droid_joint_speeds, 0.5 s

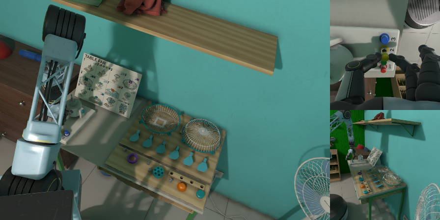R joints 20 43 28 120 -40 28 -108, 597 43 92, -5 2 -100, -84 54 5, 15, tips 0 -20 175, 30 97 176, 0 18 177, -30 94 176. Torso joints 567. Camera -314 -244 1151, 67 -22 -71, -18 -97 14

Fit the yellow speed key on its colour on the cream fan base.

[0.00, 0.00, 0.00, 0.00, -0.01, -0.01, 0.00, 0.99, 0.000, 0.000, 0.000, 0.000, 0.000, 0.000, 0.000, 0.000, 0.000, 0.000, 0.000, 0.000, 0.000]
